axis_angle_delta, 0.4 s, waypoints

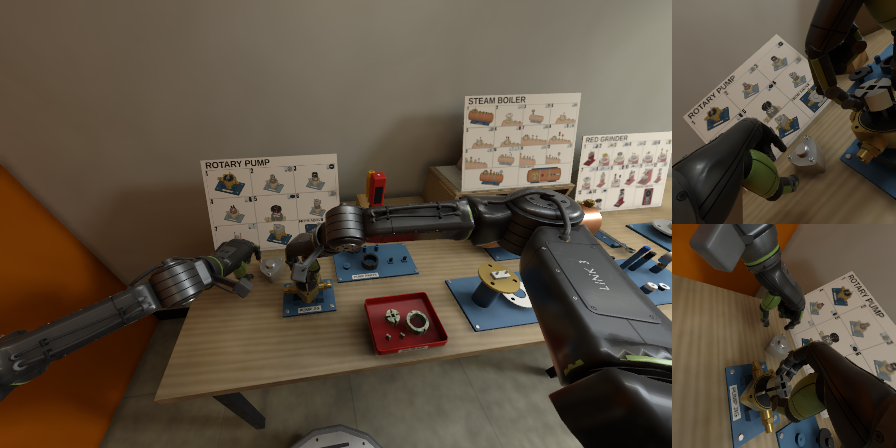R 457 16 114, 4 -3 -100, 69 73 1, 27, tips 16 24 125, 24 67 125, 6 67 125, -10 43 56, -22 42 51. L 515 153 88, 32 -12 -94, -88 33 -34, 23, tips 14 -20 125, 15 -74 125, 7 -44 74, -10 -40 66, -21 -39 60. Base. Head -8 40. Camera 107 -11 560, 76 -11 -65, -14 -99 0

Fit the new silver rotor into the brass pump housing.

right position: 0.0 0.1 -0.3; rotation: -0.72 -0.57 0.39 2.3; gripper: 1.2; thumb: 0.1 0.9 -0.2; index: -0.1 -0.4 -0.1; middle: 0.0 -0.4 -0.1; ring: 0.0 0.0 0.0; little: 0.1 -0.1 0.1
left position: 0.0 0.0 0.0; gripper: 2.3; thumb: 0.0 0.0 0.0; middle: 0.0 0.0 0.0; little: 0.0 0.0 0.0
base: 0.0 0.0 0.0
